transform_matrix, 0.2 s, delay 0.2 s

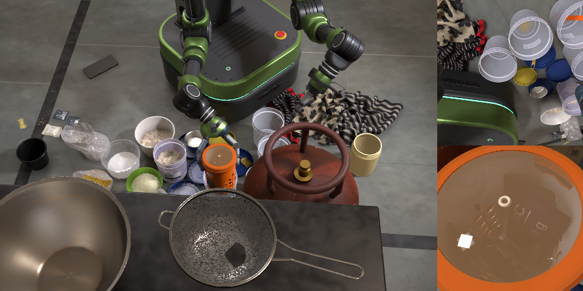R 473 -443 288, 70 -42 -57, -50 -86 1, 93, tips 0 -55 145, 12 56 146, -12 55 147. L 523 -105 379, -24 -9 -97, 16 -99 6, 125, tips 0 72 146, 12 -70 147, -12 -70 147. Camera 1228 -1002 1708, -47 35 -81, 64 77 -4
right matrix: 0.499 -0.505 0.704 0.473 -0.281 -0.863 -0.420 -0.443 0.820 0.012 -0.573 0.288; gripper: 0.093; thumb: 0.000 -0.055 0.145; index: 0.012 0.056 0.146; middle: -0.012 0.055 0.147
left matrix: 0.958 0.156 -0.242 0.523 0.137 -0.986 -0.095 -0.105 -0.253 0.058 -0.966 0.379; gripper: 0.125; thumb: 0.000 0.072 0.146; index: 0.012 -0.070 0.147; middle: -0.012 -0.070 0.147

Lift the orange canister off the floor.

right matrix: 0.543 -0.245 0.803 0.494 -0.121 -0.969 -0.214 -0.326 0.831 0.019 -0.556 0.292; gripper: 0.078; thumb: 0.000 -0.027 0.144; index: 0.012 0.031 0.146; middle: -0.012 0.033 0.147
left matrix: 0.958 0.157 -0.240 0.541 0.137 -0.986 -0.096 -0.140 -0.252 0.059 -0.966 0.425; gripper: 0.126; index: 0.012 -0.071 0.147; middle: -0.012 -0.071 0.147
